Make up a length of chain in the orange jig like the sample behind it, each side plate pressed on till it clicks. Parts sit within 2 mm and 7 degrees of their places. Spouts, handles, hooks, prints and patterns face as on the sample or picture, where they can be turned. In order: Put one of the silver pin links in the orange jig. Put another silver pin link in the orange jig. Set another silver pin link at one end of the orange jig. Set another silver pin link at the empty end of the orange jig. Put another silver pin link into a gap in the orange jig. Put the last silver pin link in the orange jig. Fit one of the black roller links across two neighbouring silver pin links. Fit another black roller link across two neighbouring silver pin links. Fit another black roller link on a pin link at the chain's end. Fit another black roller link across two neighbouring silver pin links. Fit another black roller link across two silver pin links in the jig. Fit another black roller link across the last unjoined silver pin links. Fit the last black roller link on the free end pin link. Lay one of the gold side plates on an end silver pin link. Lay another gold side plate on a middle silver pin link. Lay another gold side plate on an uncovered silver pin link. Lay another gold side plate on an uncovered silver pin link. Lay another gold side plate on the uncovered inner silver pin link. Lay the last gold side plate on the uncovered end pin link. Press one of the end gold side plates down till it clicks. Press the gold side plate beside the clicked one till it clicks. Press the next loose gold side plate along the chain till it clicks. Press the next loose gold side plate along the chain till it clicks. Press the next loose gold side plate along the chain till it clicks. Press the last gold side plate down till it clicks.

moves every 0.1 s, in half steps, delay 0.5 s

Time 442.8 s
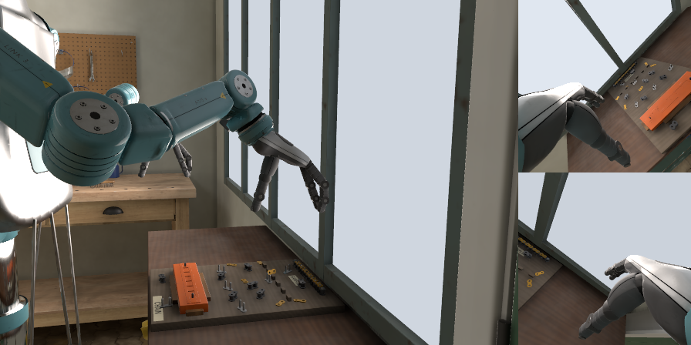C508 R509540454500600500599500514096t515488623i521606624m504606625e442507394 L434539551500600500401500487096t515512623i521394624m504394625e344513568

hold
Lm500502500
Li498500500m500519499
Li496500500m500544485
Li495500500m501554462
Lm502540457
Li498500500m502517470
Lm501504488
Lm500501494
Lm500500495
Rm500498500
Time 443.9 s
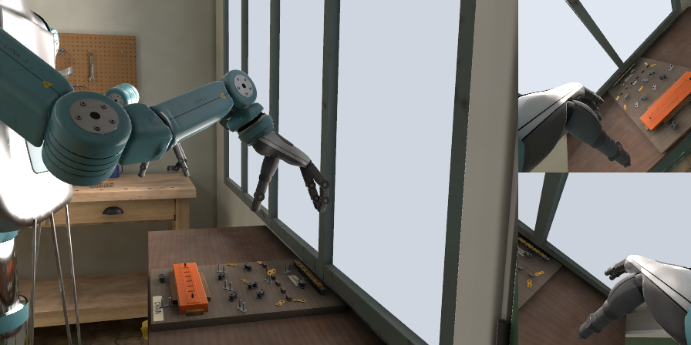C508 R510540454500600500599500514096t515488623i521606624m504606625e442507394 L434539551500600500401500487073t515512623i516395624m505452591e344513568

Ri498500500m500481499
Ri496500500m500456485
Ri495500500m501446462
Rm502460457
Ri498500500m502483470
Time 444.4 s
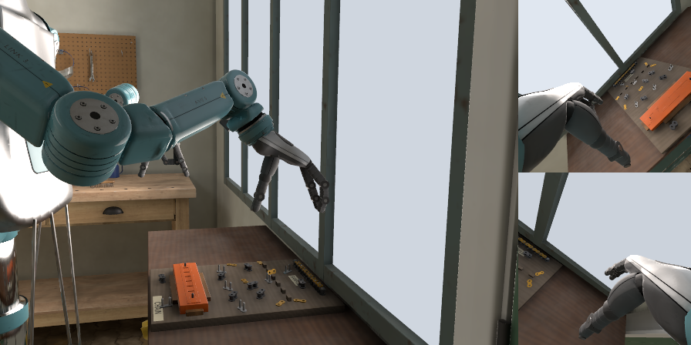C508 R510540454500600500599500514096t515488623i521606624m504606625e442507394 L434539551500600500401500487072t515512623i516394624m506457575e344513568

Rm501496488
Rm500499494
Ri500499500m500500495
R498496496500496500500t500506501i500494501 L505496499500504500500t500494501i500505501
R495490488500492500500t500511501i500489501 L513490494500508500500t500489501i500511501
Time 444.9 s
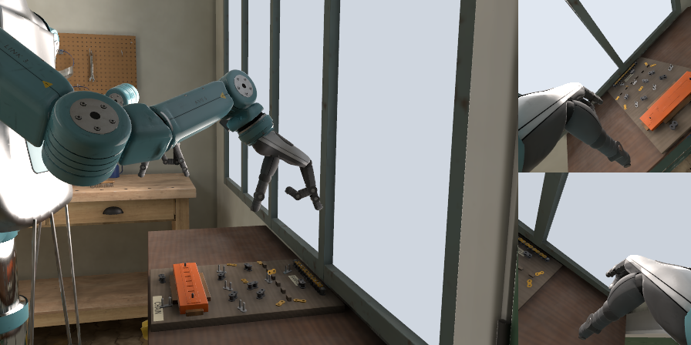C508 R510540454500600500599500514071t515488623i516604624m506544582e442507394 L434539551500600500401500487072t515512623i516394624m506457574e344513568

R488476472500482500500t500512501i500486498 L528478488500518500500t500488501i500512501
R481462457500470500500t500511499i499486492 L545464482500530500500t500490499i500513495
R475450442500460500500t500511493i500487485 L562452476500540500500t500490493i500513487
R470442432500454500500t500513485i501489486 L572442470500548500500t500488485i500513483
R468438427499448502500t500510484i501490491 L578436468500550500500t501489484i501510488
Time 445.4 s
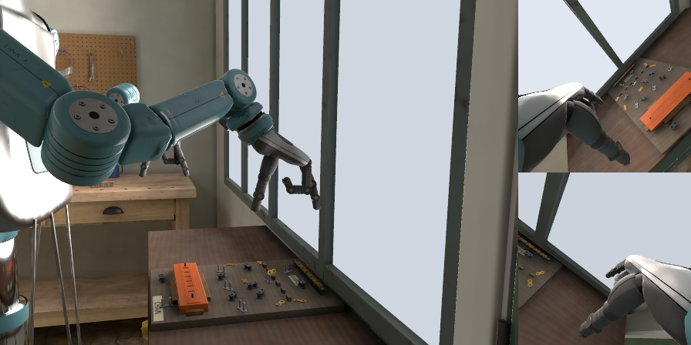C508 R509538453500600500598500518058t515496624i516596625m506544574e442507392 L436537550500600500400500491059t515504624i516403625m506457574e346513569

R466436426499446502500t500508489i501490497 L578434468498552499500t501491489i501510495e618474512
R466434426501448503500t501511495i501494499 L578436468498552499500t501488495i501509499e618480496
R466432426501448503500t501508499i500498500 L581436468498552499500i501505500e620478483
R469438429502450501500t500505498i501493497m500500499 L575440469498548499500t500497499i500502499
R473446439502456501500t500498500i500498500m500500501 L566446473499542497500t501491497i502509496m500500497
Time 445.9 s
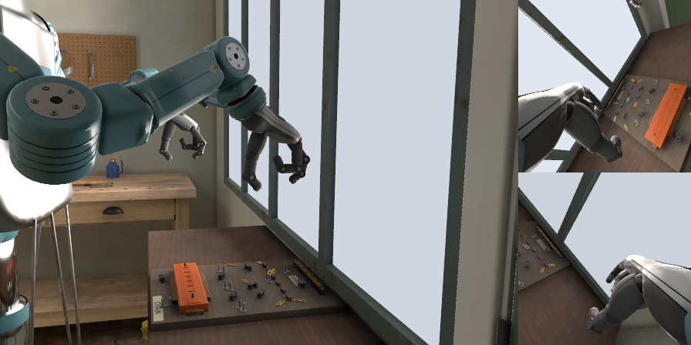C508 R501524436501600499584500555029t516515609i516574608m506544574e439501371 L454523543499600501405499531030t516485609i516425608m506457574e370506579

R478458453499468502500t501500500m500500501 L549458479501532498500t500501500i500501500m500500501
R486472469499478502500t500502500i500498500m500500501 L532472488501522498500t500501500i500500501m500500501
R493486484499488502500t501512496i502489495m500500497 L517486494500512500500t500502501i499496502
R497494494t500502500i500501500m500500499
R499498497500500500500
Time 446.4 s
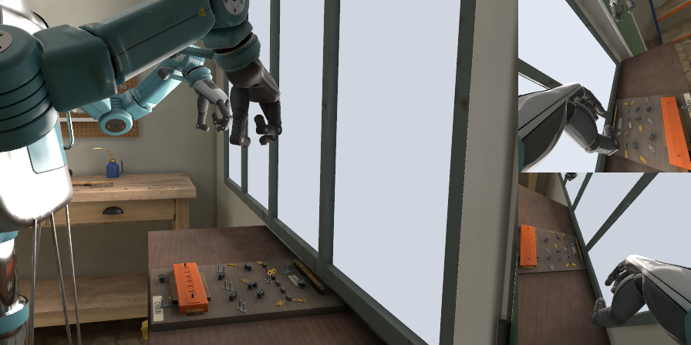C508 R493508418501600500553499585017t516523606i517567607m506543574e434491354 L473508535500600500427500568012t517473605i518436605m506457573e399500575

R500500500m500500502
Rm500500501
B499505502
B497517508
B494532515
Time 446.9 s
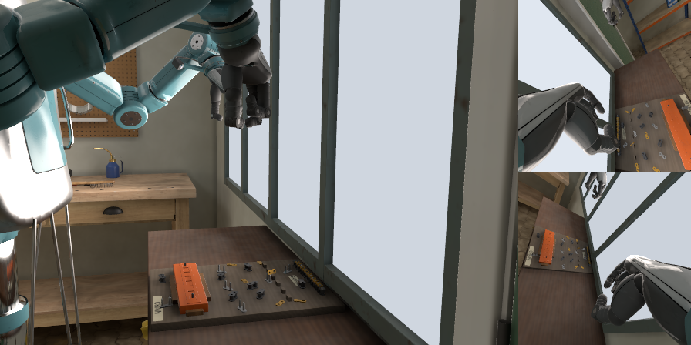C508 R492505415500600500546500589012t517528606i518566607m506543573e434489352 L476505534499600500433500574015t517475606i517432608m506457574e406497573

L497500512498500499500 B492545520
B491551523
B491550523
L501500496 B492542520
B495529513
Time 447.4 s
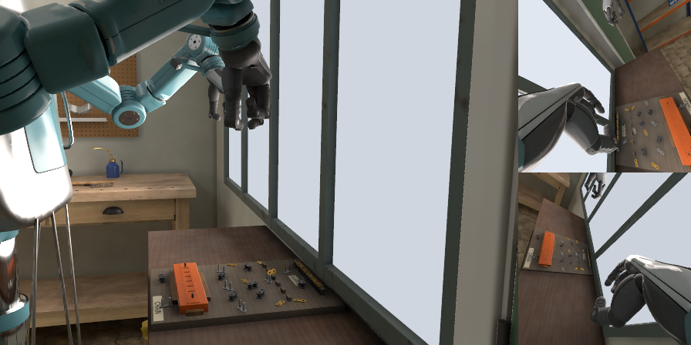C508 R490506427500600501543500590015t517526606i517568607m506543574e434489360 L471505546500600501430499571015t517475606i517432608m506457574e401497580

B498513506
hold
hold
hold
hold
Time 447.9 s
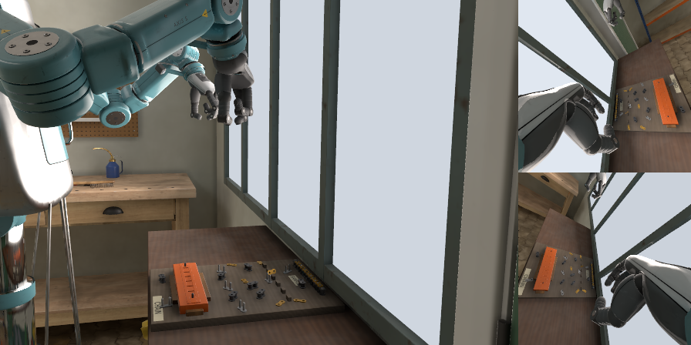C508 R484505459500600500537500593015t517526606i517568607m506543574e433489389 L457505575500600499425501566015t517475606i517432608m506457574e384497606

hold
hold
hold
hold
hold
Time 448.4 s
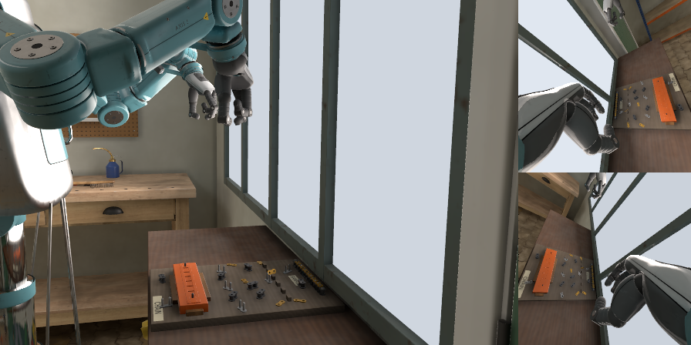C508 R485505458500600500537500593015t517526606i517568607m506543574e433489389 L457505575500600500425500566015t517475606i517432608m506457574e384497606

hold
R500504500 L500504500
R501510498e500510500 L501510498e499508502
R500518500e502520501 L500518500e499516504
R500526500e502530501 L500526500e499524504
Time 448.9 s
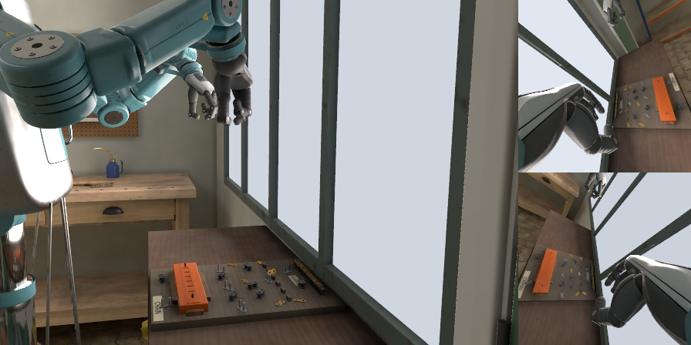C508 R485505458500600500537500593015t517526606i517568607m506543574e433489390 L457505575500600500425500566015t517475606i517432608m506457574e383497606

R500534500e502536501 L500532500e499530504
R500542500e501540498 L500540500e499536504
R500548500e501544498 L500548500e497542505
R500550500e501546498 L500552500e497544505
R500548500e501546498 L502550501e499544504
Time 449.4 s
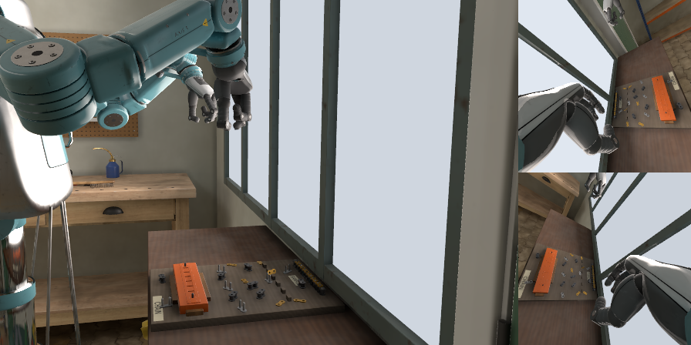C508 R485509458500600500537500593015t517526606i517568607m506543574e433492390 L457509575500600500425500566015t517475606i517432608m506457574e383500607

R502546501e503546500 L500546500e500544503
R502544501e503544500 L500542500e500542503
R500542500e503542500 L500542500e500540503
R500538500e503540500 L500540500e502540504
R500538500e506540499 L500538500e502540504
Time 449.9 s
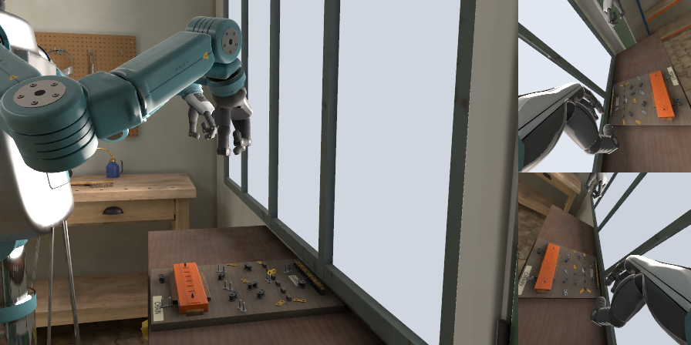C508 R485522458500600500537500593015t517526606i517568607m506543574e433504389 L457522575500600500425500566015t517475606i517432608m506457574e382511608

R500540500e504542498 L502540501e502540504
R500542500e504542498 L500542500e502540504
R500544500e504544498 L500544500e501542506
R500546500e504546498 L500546500e501544506
R500544500e506544499 L500544500e504544505
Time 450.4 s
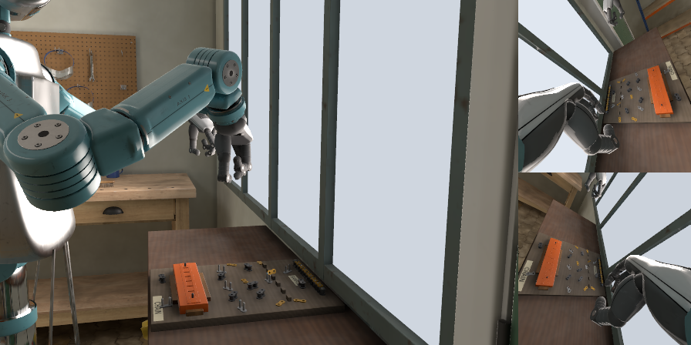C508 R485533458500600500537500593015t517526606i517568607m506543574e434516389 L457533575500600500425500566015t517475606i517432608m506457574e383522609

R500544500e506544499 L500544500e504544505
R500544500e506546499 L500544500e504544505
R500544500e506544499 L500542500e504542505
R501544498e504542498 L500542500e504542505
R501540498e507542497 L502542501e504540505
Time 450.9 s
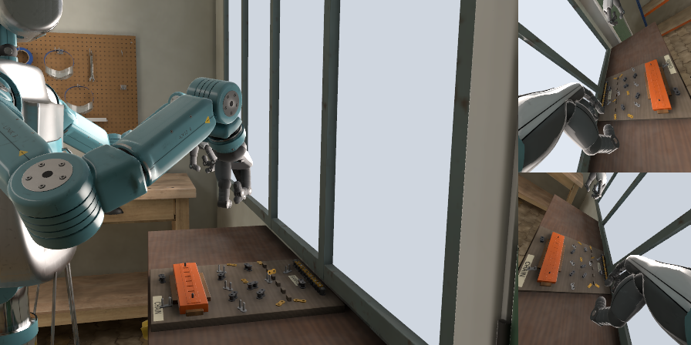C508 R485546458500600500537500593015t517526606i517568607m506543574e435528388 L457546575500600500425500566015t517475606i517432608m506457574e383534611

R500542500e507542497 L500542500499500502500e503542507
R499542502e507542497 L500542500e503542507
R500542500e507542497 L500542500e503542507
R500544500e507544497 L500544500e503542507
R500546500e507544497 L500546500e503544507
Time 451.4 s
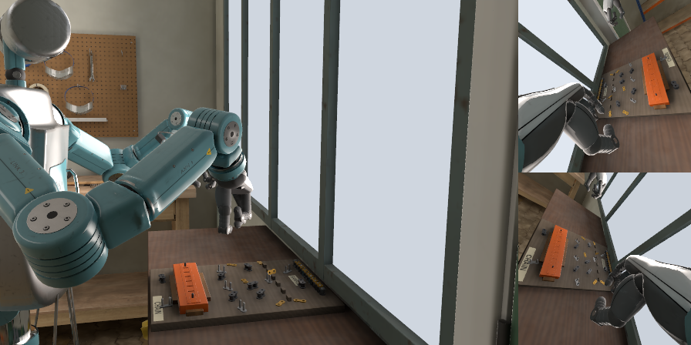C508 R485556458500600500537500593015t517526606i517568607m506543574e436540387 L457556575500600500425500566015t517475606i517432608m506457574e383545612

R500544500e507544497 L500544500e503544507
R500542500e507542497 L500542500e501542508
R500540500e507540497 L500540500e501540508
R500540500e506540495 L500540500e501538508
R500538500e506538495 L500538500e503538510
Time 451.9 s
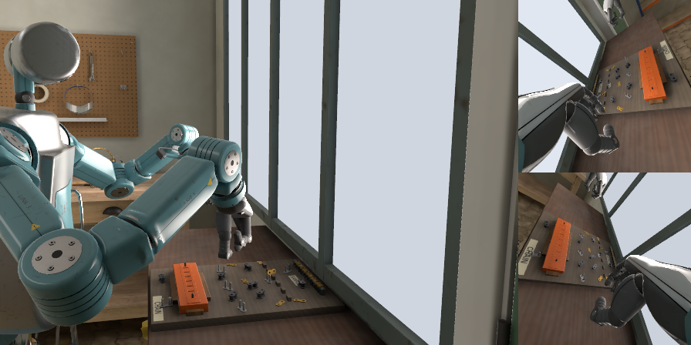C508 R485568458500600500537500593015t517526606i517568607m506543574e437552386 L457568575499600499425500566015t517475606i517432608m506457574e384557614

R498534499e508538496 L500534500e505536511
R498526499e510534497 L500526500501500498500e506532509
R500518500e508522499 L498518499e503520510
hold
hold
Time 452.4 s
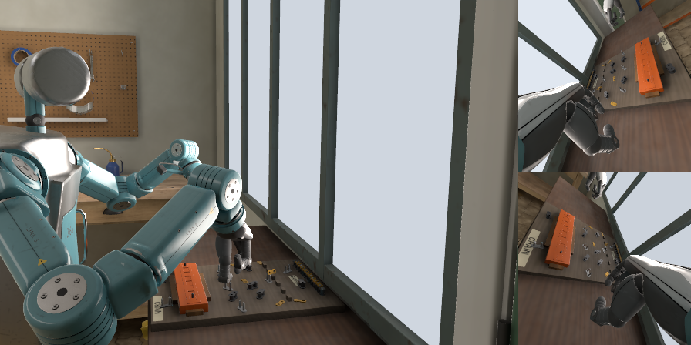C508 R485579458500600500537500593015t517526606i517568607m506543574e439563385 L457579575499600500425500566015t517475606i517432608m506457574e385567616

R498502499
hold
hold
hold
E493495
